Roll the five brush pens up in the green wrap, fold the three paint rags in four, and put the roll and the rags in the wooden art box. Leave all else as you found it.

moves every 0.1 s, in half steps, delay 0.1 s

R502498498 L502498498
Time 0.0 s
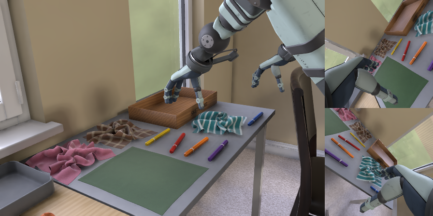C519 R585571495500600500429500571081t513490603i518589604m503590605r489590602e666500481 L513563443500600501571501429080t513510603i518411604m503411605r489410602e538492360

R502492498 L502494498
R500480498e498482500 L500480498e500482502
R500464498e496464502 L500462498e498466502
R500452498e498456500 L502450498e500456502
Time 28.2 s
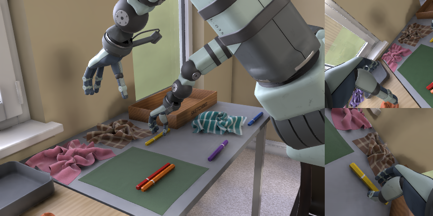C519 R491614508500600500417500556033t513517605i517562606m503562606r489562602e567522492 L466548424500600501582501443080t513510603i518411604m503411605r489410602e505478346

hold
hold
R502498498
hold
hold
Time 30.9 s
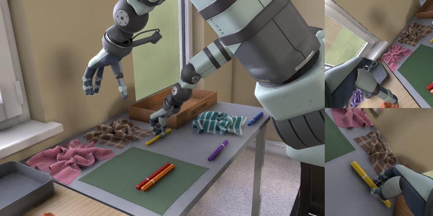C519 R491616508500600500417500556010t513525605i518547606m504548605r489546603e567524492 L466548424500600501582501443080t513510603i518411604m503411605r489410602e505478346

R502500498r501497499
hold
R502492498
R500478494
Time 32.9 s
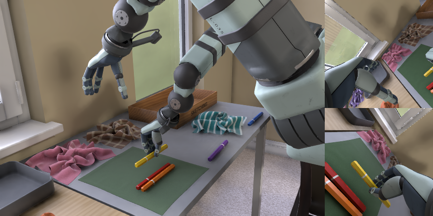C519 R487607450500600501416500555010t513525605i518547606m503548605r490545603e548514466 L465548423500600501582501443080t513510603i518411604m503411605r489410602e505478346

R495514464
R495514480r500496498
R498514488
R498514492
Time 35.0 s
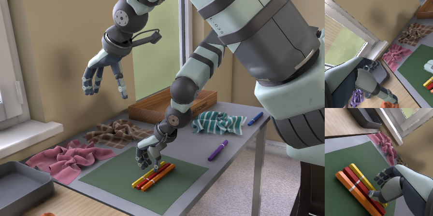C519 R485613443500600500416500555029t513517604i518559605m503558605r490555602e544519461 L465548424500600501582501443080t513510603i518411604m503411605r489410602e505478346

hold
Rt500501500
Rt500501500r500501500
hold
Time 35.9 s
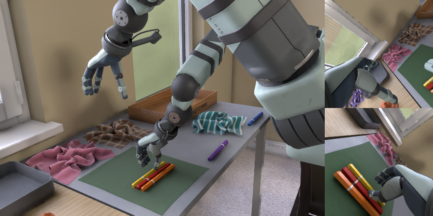C519 R486611444500600501416500555029t513519604i517560606m503560606r489561602e545518461 L465549424500600501582501443080t513510603i518411604m503411605r489410602e505478346

R537474519t500499500r500501500e523480533
R553472526t500499500i500501500r500501500
R567472536m500501500r500501500
R577472544t500499500r500501500
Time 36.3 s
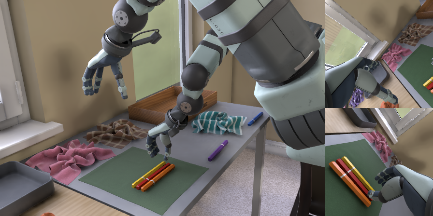C519 R495605449500600501416500555031t513518604i517561606m503561606r489562602e550513467 L465549424500600501582501443080t513510603i518411604m503411605r489410602e505478346

R583476545t500499500i500501500m500501500r500501500
R583484543500498500500t500499500
R581494544
R579502544e562500560
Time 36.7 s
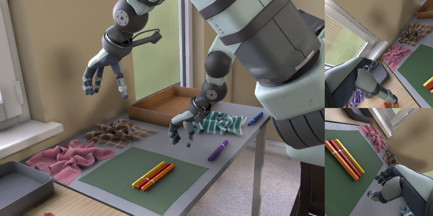C519 R512601459499600501416499554033t513517604i518562606m503562606r489563602e561505479 L466548424500600501582501443080t513510603i518411604m503411605r489410602e505478346

R581510546
R585518547500498498500
R581522544
R575524538
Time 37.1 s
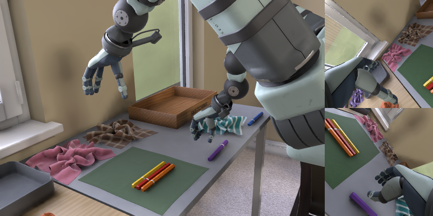C519 R530604470500600501415500553033t513517604i518562606m503562606r489563602e575506492 L466548424500600501582501443080t513510603i518411604m503411605r489410602e505478346

R559524530
R541524521
R522526511
R510528506e516532516
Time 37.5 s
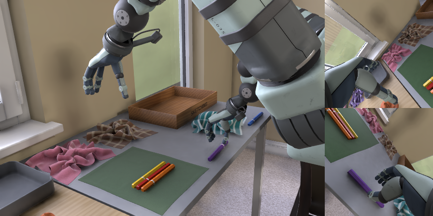C519 R541610476500600500415500553033t513517604i518562606m503562606r489563602e591514502 L466548424500600501582501443080t513510603i518411604m503411605r489410602e505478346

R506526502e508532512
R506526500e506530510
R504520500
R504514500
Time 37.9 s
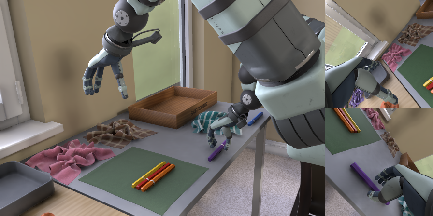C519 R542616477500600500415500553033t513517604i518562606m503562606r489563602e593520504 L466548424500600501582501443080t513510603i518411604m503411605r489410602e505478346

R502506498
R500502498
hold
hold
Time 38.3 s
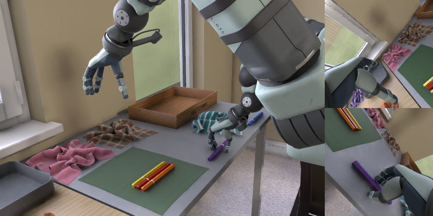C519 R542617477500600500415500553033t513517604i518562606m503562606r489563602e593521505 L466548424500600501582501443080t513510603i518411604m503411605r489410602e505478346

Rt500502500i500497500m500497500r500498500
Rt500505500i500494500m500494500r500495500
Ri500494500r500495500
Rt500505500i500494500m500494500r500495500
Rt500504500i500494500m500494500r500495500
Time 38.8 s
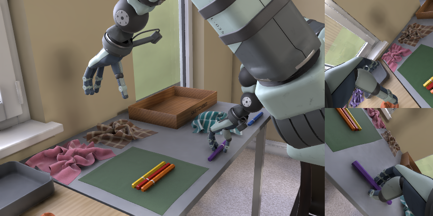C519 R542617477500600500415500553024t513521604i517557606m503557606r489558602e593521505 L466548424500600501582501443080t513510603i518411604m503411605r489410602e505478346

Rt500504500i500494500m500494500r500495500
Rt500504500i500493500m500494500r500494500
Rt500504500i500493500m500494500r500494500
Rt499500500i500493499m500494499r500494500
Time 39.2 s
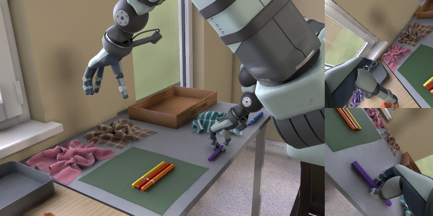C519 R542617477500600500415500553013t513525605i518550606m503550606r489552602e593521505 L466548424500600501582501443080t513510603i518411604m503411605r489410602e505478346

Rt500503499i500497499m501499499r500493500
Rt501509498i500496498m501499499r500494500
Rt501515496i500496498m501499499
Ri500495498m500497499
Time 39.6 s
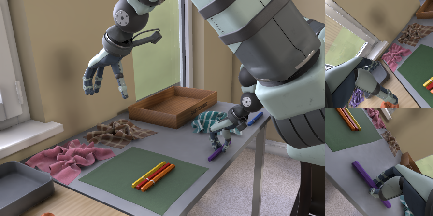C519 R542617477500600500415500553011t513525605i518548606m504548605r489545603e593521505 L466548424500600501582501443080t513510603i518411604m503411605r489410602e505478346

Rt500514496i499492497m500496498r501497499
Rt500513496r501496498
hold
hold
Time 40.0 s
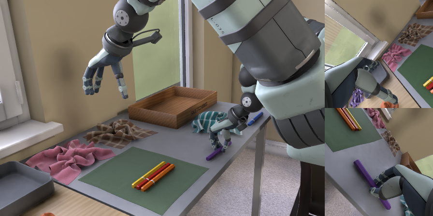C519 R542617477500600500415500553010t514525605i517549606m503548605r489545603e593521505 L466548424500600501582501443080t513510603i518411604m503411605r489410602e505478346

R500484496
R498470492t499512496m500497499r500498499
R494466488
R486466484
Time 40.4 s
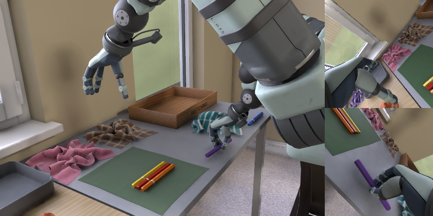C519 R541612476500600500415500553010t514525604i517549606m503547605r489545602e591516503 L466548424500600501582501443080t513510603i518411604m503411605r489410602e505478346

R471468477
R457472467
R441474460500502500500
R429476456
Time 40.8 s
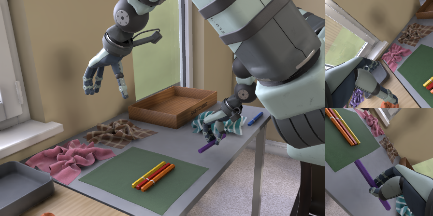C519 R534607471500600500415500553010t514525604i517549606m503547605r489545602e581510497 L466548424500600500582501443080t513510603i518411604m503411605r489410602e505478346

R424482452500502500500e428488444
R424486452500502500500e436496448
R426492452e440504450
R428498452t498512497
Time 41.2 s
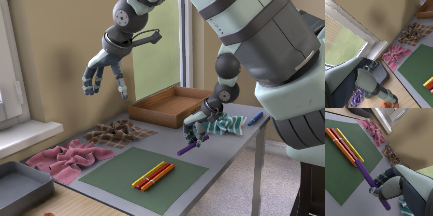C519 R518603460500600500416500555010t514525604i517549606m503547605r489545602e565506484 L466548424500600501582501443080t513510603i518411604m503411605r489410602e505478346

R428506452
R426510450
R428512450
R437514454
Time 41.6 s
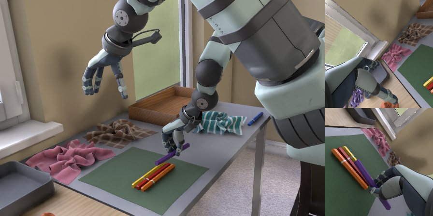C519 R500605448501600500416500555010t513525605i517548606m503547605r489545603e551510469 L465549424500600501582501443080t513510603i518411604m503411605r489410602e505478346

R455514465500500502500
R471512477
R484514484
R492514488
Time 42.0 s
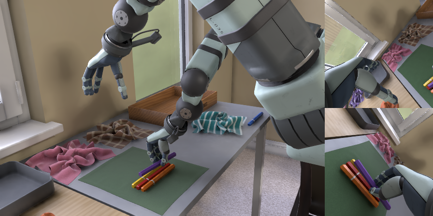C519 R492608442500600500416500555010t513525605i517548606m503547605r489545603e547514463 L465549423500600501582501443080t513510603i518411604m503411605r489410602e505478346

R496514492
R498514494
R500510496t497513496
R502508496
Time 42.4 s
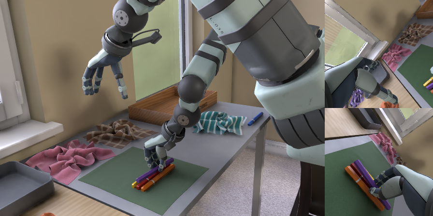C519 R491612440500600500416500555010t513525605i517548606m503547605r489545603e545517460 L465548424500600501582501443080t513510603i518411604m503411605r489410602e505478346

R502504498
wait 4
R502498502
hold
hold
hold
